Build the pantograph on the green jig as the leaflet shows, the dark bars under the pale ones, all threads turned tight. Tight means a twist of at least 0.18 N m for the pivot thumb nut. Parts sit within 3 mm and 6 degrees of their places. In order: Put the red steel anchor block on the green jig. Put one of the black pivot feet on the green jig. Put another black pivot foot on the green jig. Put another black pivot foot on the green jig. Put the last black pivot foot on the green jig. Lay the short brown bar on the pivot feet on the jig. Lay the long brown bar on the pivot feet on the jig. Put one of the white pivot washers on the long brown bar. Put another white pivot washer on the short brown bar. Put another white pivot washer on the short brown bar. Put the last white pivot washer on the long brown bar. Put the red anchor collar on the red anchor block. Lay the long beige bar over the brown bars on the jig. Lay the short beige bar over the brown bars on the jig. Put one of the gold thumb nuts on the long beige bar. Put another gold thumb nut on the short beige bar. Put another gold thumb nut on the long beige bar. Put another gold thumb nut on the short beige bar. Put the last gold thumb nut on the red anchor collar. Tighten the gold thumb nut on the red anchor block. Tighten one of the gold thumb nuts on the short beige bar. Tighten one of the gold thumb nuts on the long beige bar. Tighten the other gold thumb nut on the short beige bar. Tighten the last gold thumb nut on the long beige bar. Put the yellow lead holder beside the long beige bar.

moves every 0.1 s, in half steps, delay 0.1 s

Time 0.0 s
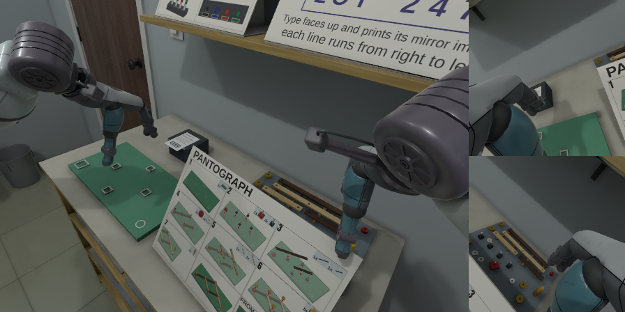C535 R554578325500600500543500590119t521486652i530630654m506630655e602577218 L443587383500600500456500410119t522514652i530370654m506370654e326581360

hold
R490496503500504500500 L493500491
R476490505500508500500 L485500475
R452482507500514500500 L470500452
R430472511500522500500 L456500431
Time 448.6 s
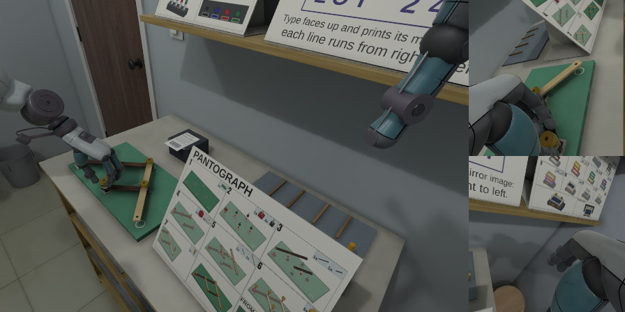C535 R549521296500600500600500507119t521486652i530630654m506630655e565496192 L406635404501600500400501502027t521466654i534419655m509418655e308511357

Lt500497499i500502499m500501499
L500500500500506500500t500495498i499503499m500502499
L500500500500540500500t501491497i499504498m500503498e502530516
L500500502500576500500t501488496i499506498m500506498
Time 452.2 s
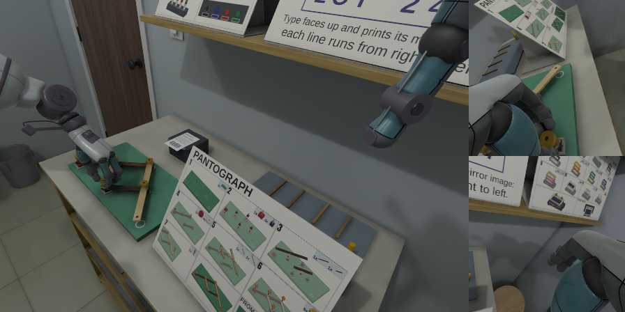C535 R549521296500600500600500507119t521486652i530630654m506630655e565496192 L406635404499600499403499522027t521466653i534418655m509418654e309517362

hold
L500500500501496498500
hold
hold
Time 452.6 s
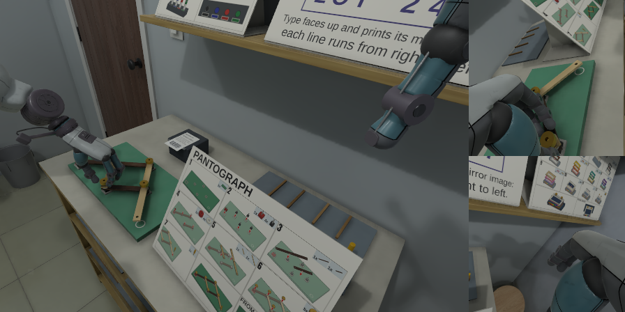C535 R549521296500600500600500507119t521486652i530630654m506630655e565496192 L406635404500600500400500502027t522466653i534418655m509418654e308511357

Lt500499500i500502500m500501500
Lt500496500i500505500m500504500
hold
Lt500496500i500504500m500504500
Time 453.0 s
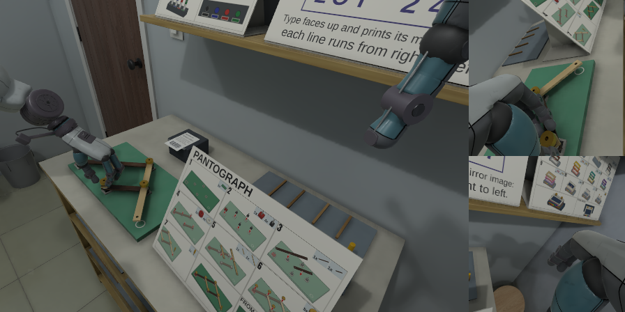C535 R549521296500600500600500507119t521486652i530630654m506630655e565496192 L406635404501600500400501502022t522464653i534422655m509420654e308511357

Lt500497500m500501500
Lt500497499i499502499m500501499
Lt500492497i499504498m500503498
Lt501490497i499505498m500505498
L500500500500506500500t501493498i499504499m500504499
L500500500500540500500
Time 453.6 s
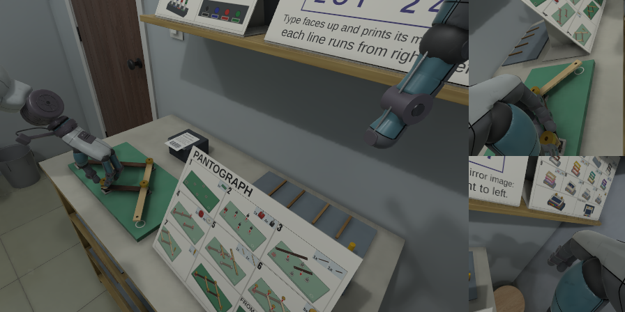C535 R549521296500600500600500507119t521486652i530630654m506630655e565496192 L406635404501600500400501502017t522460652i534424654m509422654e308511357

L500500502500578500500t500494499
L501500504500600500500t500493498i499505499
L501502504498604500500t500491498m500504499
L502502501499604502500t500490497i499506498m500505498
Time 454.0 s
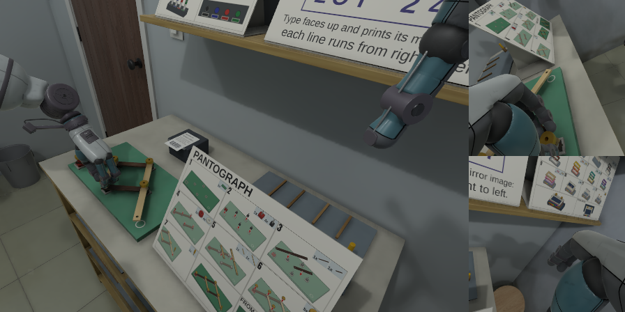C535 R549521296500600500600500507119t521486652i530630654m506630655e565496192 L406635404502600501416501554017t522461652i533424654m509422654e308522363

L502500501499604504500t500489497
L502500501501604504500
L502500501499604502500
L502502500499604504500
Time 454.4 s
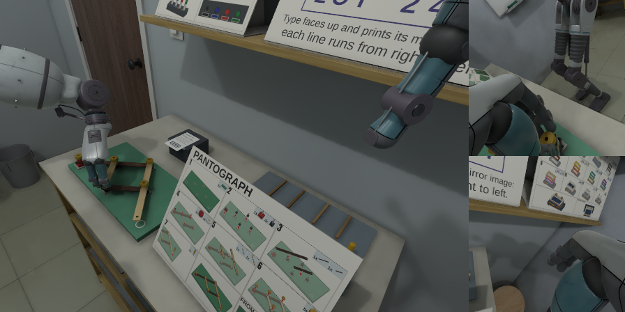C535 R549521296500600499600500507119t521486652i530630654m506630655e565496192 L406635404502600501473500596016t522460652i533424654m509423654e318532376

L502502500501604504500
L502500500501604504500
L502500500501604504500
L502500500501604504500
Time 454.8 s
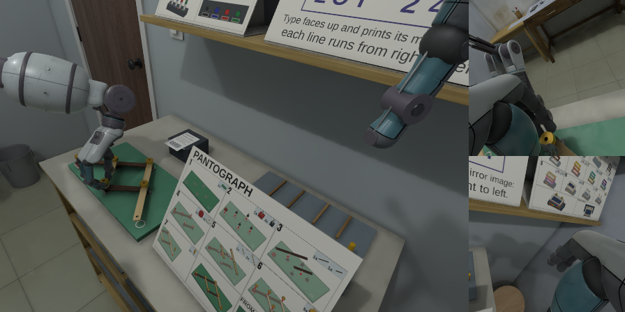C535 R549521296500600499600500507119t521486652i530630654m506630655e565496192 L407635404502600500545499589016t522460652i533424654m509423654e327541385

L501500498501598504500
L501500498500564502500
L501500498500526502500
hold
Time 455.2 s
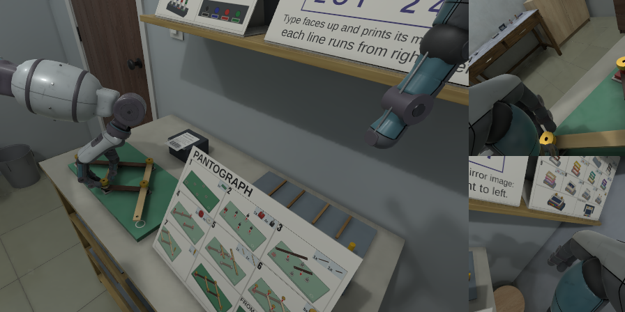C535 R549521296500600499600500507119t521486652i530630654m506630655e565496192 L407635404501600499585499553016t522460652i533424654m509423654e332545388

Lt500492498i500504499m500504499
Lt500490497m500505498
L498500500500498500500t500492498m500504499
L498500500500486500500t500497499i499501499m500501499
L498500500500470500500t500501500i499500500m500500499
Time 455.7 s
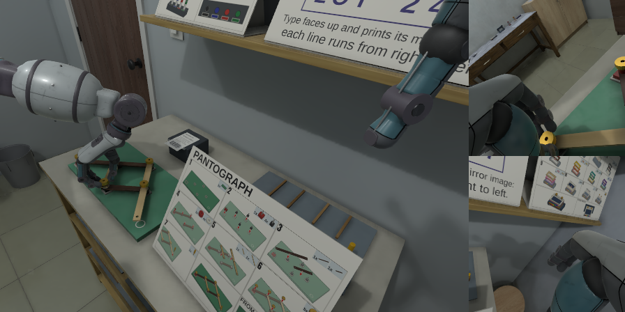C535 R549521296500600500600500507119t521486652i530630654m506630655e565496192 L407635404501600499585500552016t522460652i534424654m509422654e332545388

L498502500500436500500i499499500m500499500
L498500500500406500500t500501500i500499500m500499500
L498500500500388500500i500499500m500499500e467472475
L498498500500384500500t501502500i500498500m500498500
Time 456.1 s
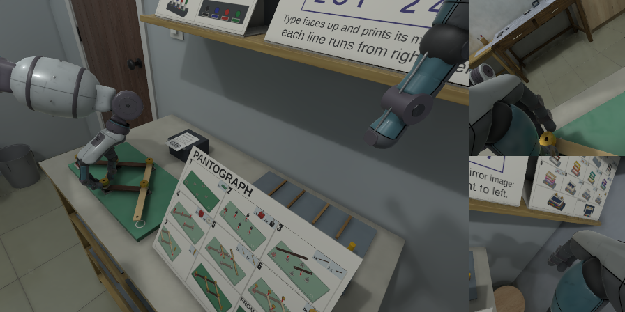C535 R549521296500600500600500507119t521486652i530630654m506630655e565496192 L407636404500600500557500582020t521463653i533423654m509421654e330543387

L498498500500384498500i500498500m500498500
L498498500499386496500m500499500e443450448
L496498501501384496500
L498498500501384496500i500498500m500499500
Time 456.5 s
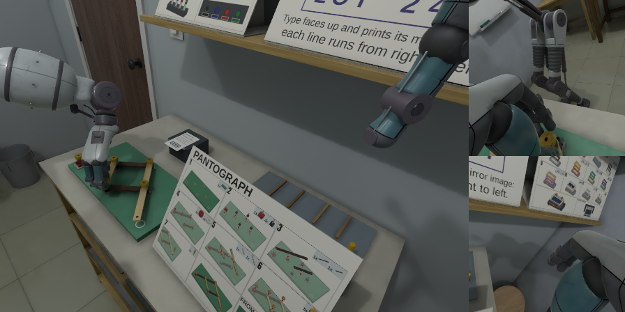C535 R549521296500600500600500507119t521486652i530630654m506630655e565496192 L407636404499600500489500599024t522465653i533421654m509419654e321534379

L496500499501384498500t500501500
L498498499501386496500m500499501
L498498499501386496500i500499501
L498498499501392496500
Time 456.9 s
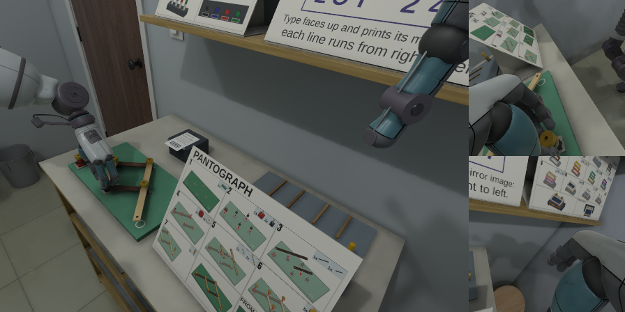C535 R549521296500600500600500507119t521486652i530630654m506630655e565496192 L406635404499600500414499551026t522465653i533419654m509418654e310522366

L500498498503430495500i500499500
L500498498503472497500t500501501
hold
hold
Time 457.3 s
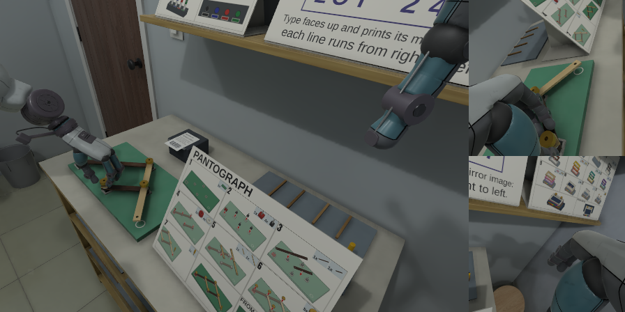C535 R549521296500600500600500507119t521486652i530630654m506630655e565496192 L406635404500600500400500502027t522466653i533418655m509418655e308511358

hold
hold
Lt500495500i500503500m500504500
Lt500494500i500504500m500505500
